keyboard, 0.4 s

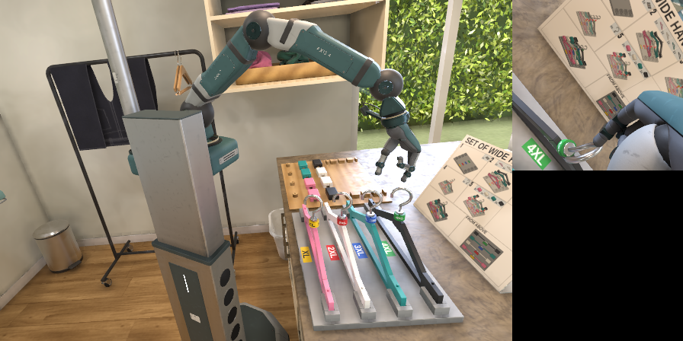R 337 348 699, -36 92 -18, 93 37 3, 42, tips 15 5 125, 15 80 126, 6 44 74. Base. Camera 603, -4 39 92, 99 10 0

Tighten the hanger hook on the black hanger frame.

> d14 f4 s6 k6 q26 j5 x20 thumb 0 12 0 index 0 -8 0
